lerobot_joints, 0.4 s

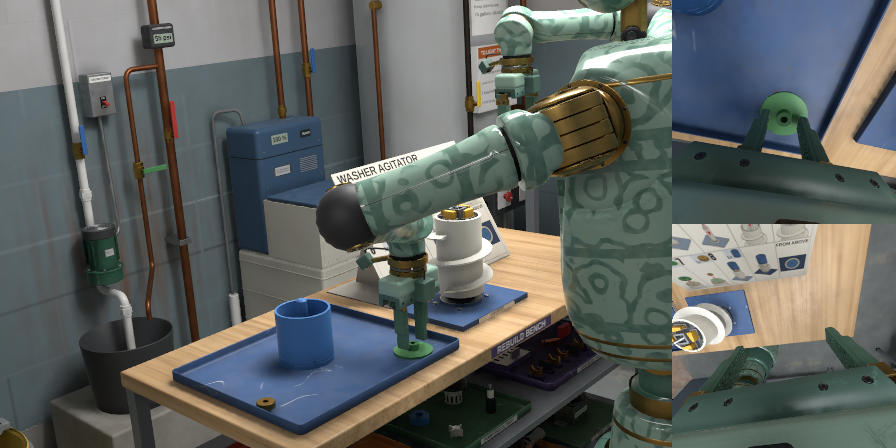R joints 137 63 -119 111 -107 110 -172, 426 -331 317, 0 0 -100, 0 -100 0, 110. L joints 76 39 -100 111 92 -90 -82, 395 153 31, 0 0 -100, -9 -100 0, 39. Torso joints 340. Base. Camera -400 1300 613, 62 -75 -25, -78 -62 -8
{"right_j1.pos": 136.5, "right_j2.pos": 63.0, "right_j3.pos": -119.4, "right_j4.pos": 110.9, "right_j5.pos": -107.3, "right_j6.pos": 110.3, "right_j7.pos": -172.3, "right_grip.pos": 100, "left_j1.pos": 76.2, "left_j2.pos": 39.0, "left_j3.pos": -99.8, "left_j4.pos": 111.3, "left_j5.pos": 92.4, "left_j6.pos": -89.6, "left_j7.pos": -82.1, "left_grip.pos": 35, "t1.pos": 340.2, "forward.pos": 0.0, "left.pos": 0.0, "turn_left.pos": 0.0}

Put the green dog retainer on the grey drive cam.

{"right_j1.pos": 136.6, "right_j2.pos": 63.0, "right_j3.pos": -119.4, "right_j4.pos": 110.9, "right_j5.pos": -107.3, "right_j6.pos": 110.3, "right_j7.pos": -172.3, "right_grip.pos": 100, "left_j1.pos": 76.0, "left_j2.pos": 38.6, "left_j3.pos": -101.1, "left_j4.pos": 110.5, "left_j5.pos": 90.9, "left_j6.pos": -87.8, "left_j7.pos": -82.6, "left_grip.pos": 35, "t1.pos": 340.0, "forward.pos": 0.1, "left.pos": 0.1, "turn_left.pos": 0.0}
